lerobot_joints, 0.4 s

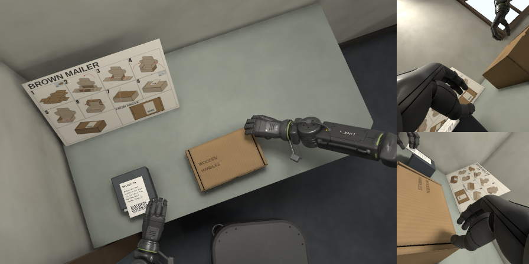R joints 78 15 -122 73 20 8 63, 532 80 872, 10 33 -94, 29 89 34, 19, tips 13 21 105, 17 54 105, 3 51 105, -11 54 102, -23 52 92. L joints -36 13 33 97 127 -48 -114, 326 385 843, 72 -15 -68, -63 28 -73, 26, tips 12 -20 104, 17 -59 105, 3 -59 105, -10 -59 102, -23 -61 91. Torso joints 798. Base. Camera 321 278 2092, 18 -2 -98, -8 -100 1
{"right_j1.pos": 78.0, "right_j2.pos": 14.6, "right_j3.pos": -121.8, "right_j4.pos": 73.4, "right_j5.pos": 19.7, "right_j6.pos": 8.3, "right_j7.pos": 62.9, "right_grip.pos": 24, "right_thumb_x.pos": 13.0, "right_thumb_y.pos": 20.9, "right_thumb_z.pos": 104.6, "right_index_x.pos": 17.5, "right_index_y.pos": 54.2, "right_index_z.pos": 105.4, "right_middle_x.pos": 3.2, "right_middle_y.pos": 51.2, "right_middle_z.pos": 105.3, "right_ring_x.pos": -10.8, "right_ring_y.pos": 54.4, "right_ring_z.pos": 102.0, "right_little_x.pos": -22.8, "right_little_y.pos": 52.4, "right_little_z.pos": 91.8, "left_j1.pos": -35.9, "left_j2.pos": 13.2, "left_j3.pos": 32.9, "left_j4.pos": 96.9, "left_j5.pos": 127.0, "left_j6.pos": -48.2, "left_j7.pos": -113.8, "left_grip.pos": 32, "left_thumb_x.pos": 12.4, "left_thumb_y.pos": -20.2, "left_thumb_z.pos": 104.2, "left_index_x.pos": 17.5, "left_index_y.pos": -58.8, "left_index_z.pos": 105.4, "left_middle_x.pos": 3.2, "left_middle_y.pos": -59.2, "left_middle_z.pos": 105.4, "left_ring_x.pos": -10.3, "left_ring_y.pos": -59.0, "left_ring_z.pos": 102.2, "left_little_x.pos": -22.9, "left_little_y.pos": -61.3, "left_little_z.pos": 91.5, "t1.pos": 798.1, "forward.pos": 0.0, "left.pos": 0.0, "turn_left.pos": 0.0}

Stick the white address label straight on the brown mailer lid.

{"right_j1.pos": 78.2, "right_j2.pos": 14.4, "right_j3.pos": -122.0, "right_j4.pos": 73.2, "right_j5.pos": 19.7, "right_j6.pos": 8.7, "right_j7.pos": 63.0, "right_grip.pos": 5, "right_thumb_x.pos": 13.1, "right_thumb_y.pos": 28.8, "right_thumb_z.pos": 104.6, "right_index_x.pos": 17.5, "right_index_y.pos": 45.7, "right_index_z.pos": 105.5, "right_middle_x.pos": 3.2, "right_middle_y.pos": 43.2, "right_middle_z.pos": 105.3, "right_ring_x.pos": -10.8, "right_ring_y.pos": 46.3, "right_ring_z.pos": 102.0, "right_little_x.pos": -22.8, "right_little_y.pos": 44.3, "right_little_z.pos": 91.8, "left_j1.pos": -33.2, "left_j2.pos": 0.0, "left_j3.pos": 41.5, "left_j4.pos": 94.1, "left_j5.pos": 135.7, "left_j6.pos": -47.7, "left_j7.pos": -123.7, "left_grip.pos": 33, "left_thumb_x.pos": 12.5, "left_thumb_y.pos": -19.9, "left_thumb_z.pos": 104.2, "left_index_x.pos": 17.5, "left_index_y.pos": -59.1, "left_index_z.pos": 105.4, "left_middle_x.pos": 3.2, "left_middle_y.pos": -59.3, "left_middle_z.pos": 105.5, "left_ring_x.pos": -10.3, "left_ring_y.pos": -59.0, "left_ring_z.pos": 102.2, "left_little_x.pos": -22.9, "left_little_y.pos": -61.9, "left_little_z.pos": 91.5, "t1.pos": 797.8, "forward.pos": -0.1, "left.pos": -0.2, "turn_left.pos": 0.0}
